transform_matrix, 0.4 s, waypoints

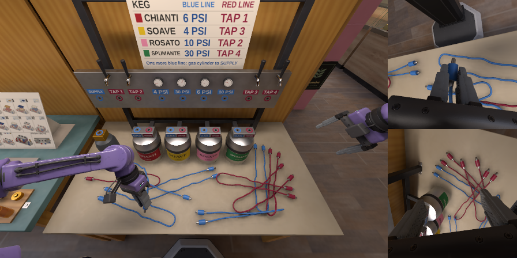R 456 -478 333, 31 15 -94, -85 -41 -34, 94. L 289 183 152, -38 -26 -89, 31 87 -39, 17. Base. Head 1 48. Camera 129 0 739, 67 1 -74, 1 -100 0
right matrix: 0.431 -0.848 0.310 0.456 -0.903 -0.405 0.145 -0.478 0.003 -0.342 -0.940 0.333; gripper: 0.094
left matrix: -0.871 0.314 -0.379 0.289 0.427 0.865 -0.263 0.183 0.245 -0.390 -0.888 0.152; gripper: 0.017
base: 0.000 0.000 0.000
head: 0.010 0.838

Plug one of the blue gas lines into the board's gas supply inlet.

right matrix: 0.426 -0.852 0.304 0.456 -0.905 -0.398 0.153 -0.477 -0.010 -0.340 -0.940 0.333
left matrix: -0.572 0.768 -0.288 0.306 0.816 0.569 -0.103 0.244 0.084 -0.294 -0.952 0.178; gripper: 0.000
